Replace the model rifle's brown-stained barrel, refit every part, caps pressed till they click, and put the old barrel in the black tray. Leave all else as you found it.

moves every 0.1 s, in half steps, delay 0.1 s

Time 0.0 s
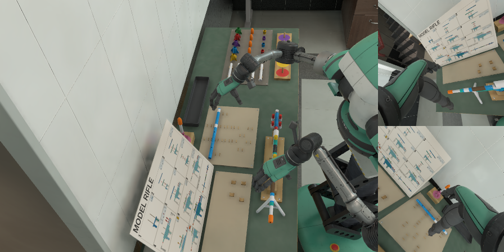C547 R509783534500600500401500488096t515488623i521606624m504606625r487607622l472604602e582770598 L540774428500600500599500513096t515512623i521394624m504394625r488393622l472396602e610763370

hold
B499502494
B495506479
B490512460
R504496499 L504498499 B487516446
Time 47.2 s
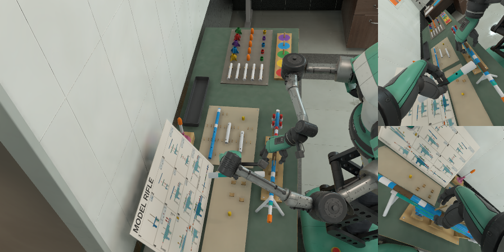C547 R550809475500600501403500522036t515521624i524572625m506573625r490541566l478540559e580757554 L510779441500600499492499400011t515469624i523442625m506443626r491460561l480462557e575764395

R500524500
R500528500i500496500m500495500
R500522500t500503500i500496500m500495500
R500516500i500496500m500495500
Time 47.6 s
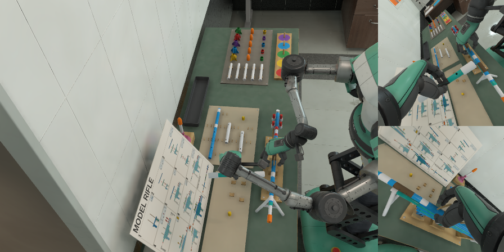C547 R550813475500600501403500523028t515525624i524568625m506567625r490541566l478540559e580758554 L510779441500600499492499400011t515469624i523442625m506443626r491460561l480462557e575764395

R500508500t500503500i500496500m500495500
R500502500t500503500i500496500m500495500
Ri500496500m500495500
Rt500503500i500496500m500495500
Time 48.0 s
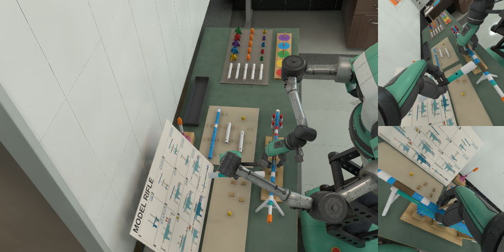C547 R550815475500600501403500522018t515528624i524562625m506561625r490541566l478540559e580759554 L510779441500600499492499400011t515469624i523442625m506443626r491460561l480462557e575764395

Rt500503501i500496501m500495500
R502500500t500504500i500496500m500499499
Rt500499500i500494500m500500499
Ri500494500
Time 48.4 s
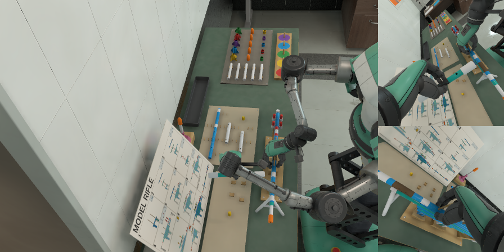C547 R550815475500600501403500522014t515529625i524558626m506558626r490541566l478540559e580759554 L510779441500600499492499400011t515469624i523442625m506443626r491460561l480462557e575764395

Rt501506499i500498499m500497499
Rt501513497i499497498m500495498r500500498l501500498
Rt502518496i498496497m499493498r500500497
Rt501515496i498494497l501500497
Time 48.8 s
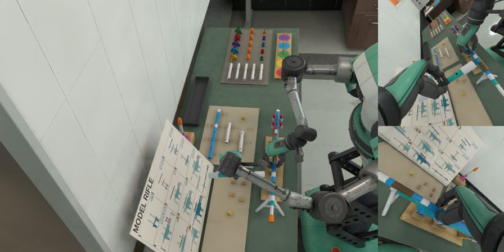C547 R550815475500600501403500522012t515530624i524557626m507557625r490541565l479540558e580759554 L510779441500600499492499400011t515469624i523442625m506443626r491460561l480462557e575764395

Ri498493497m499493497r500500497
Rt501513496r500500497l500500498
Ri499493498r500500497l500500498
R500486500
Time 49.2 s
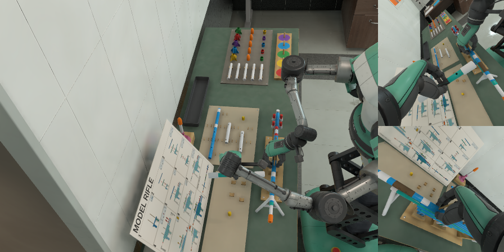C547 R550815475500600501403500522011t515531624i523557625m506557625r490540561l479540555e580759554 L510779441500600499492499400011t515469624i523442625m506443626r491460561l480462557e575764395

R500464500r500500497l500501498
R500442500
R502430500r500501497l500501498
R502428500
